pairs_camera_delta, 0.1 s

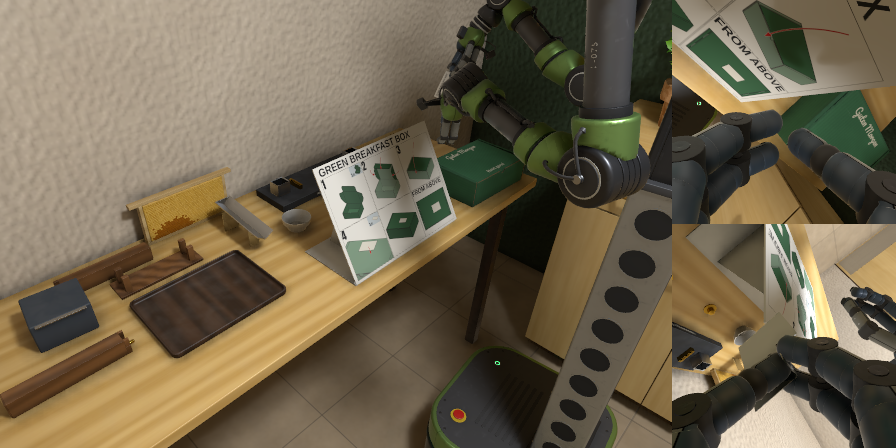R 334 -415 1361, -42 90 -10, 39 8 -92, 0, tips 0 -4 144, 12 5 146, -12 4 146. L 276 -226 1235, 2 53 85, 2 -85 53, 4, tips 0 11 145, 12 -10 146, -12 -10 147. Base. Camera 794, 0 -83 -56

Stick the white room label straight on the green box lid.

R: position x=-1 y=+0 z=+0 rotation rx=+0.1 ry=+0.0 rz=-0.1 thumb thumb_x=+0 thumb_y=+5 thumb_z=-2 index index_x=+0 index_y=-8 index_z=-4 middle middle_x=+0 middle_y=-5 middle_z=-2 | L: position x=-1 y=+0 z=+0 rotation rx=+0.1 ry=+0.1 rz=-0.1 grip=-1 thumb thumb_x=+0 thumb_y=+0 thumb_z=+0 index index_x=+0 index_y=-1 index_z=+0 middle middle_x=+0 middle_y=+0 middle_z=+0 | base forward=-21 left=-38 turn_left=-1.7
